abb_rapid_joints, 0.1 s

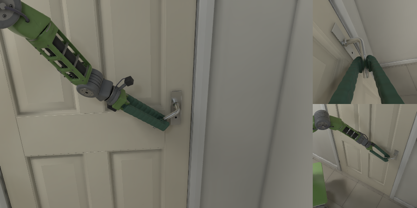R joints 1 62 81 -113 27 -31, 928 -155 975, 66 -44 -61, -65 -74 -17, 12. Torso joints 112. Camera 108 -802 1565, 69 57 -44, 63 -77 -1
MoveAbsJ [1.4,62.4,81.2,-113.0,27.1,-30.9], vmax, fine, tool0;
g_MoveTo 11.7;
Set_torso [112.2];

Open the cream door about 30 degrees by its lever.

MoveAbsJ [1.6,62.2,83.4,-118.2,29.8,-27.4], vmax, fine, tool0;
g_MoveTo 0.0;
